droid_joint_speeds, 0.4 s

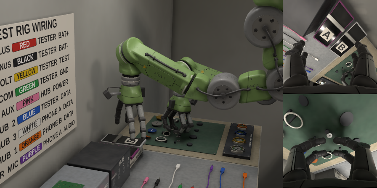R joints -34 -1 40 70 138 130 -1, 441 79 828, 2 13 -99, -98 18 0, 16, tips 18 -16 131, 18 16 131, -18 16 130, -18 -16 131. L joints 24 -25 87 53 116 153 -117, 434 358 932, 1 0 -100, 88 -48 1, 126, tips 18 74 147, 18 -74 147, -18 -74 147, -18 74 147. Torso joints 700. Base. Camera -363 1279 1412, 61 -74 -29, -77 -64 2

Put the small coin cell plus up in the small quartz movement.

[0.01, 0.04, -0.04, -0.02, 0.04, -0.04, 0.08, 0.87, 0.000, 0.000, 0.000, 0.000, 0.000, 0.000, 0.000, 0.000, 0.000, 0.000, 0.000, 0.000, 0.00, 0.01, 0.00, 0.00, 0.00, 0.00, 0.00, 0.00, 0.000, 0.000, 0.000, 0.000, 0.000, 0.000, 0.000, 0.000, 0.000, 0.000, 0.000, 0.000, 0.000, 0.000, 0.000, 0.000]
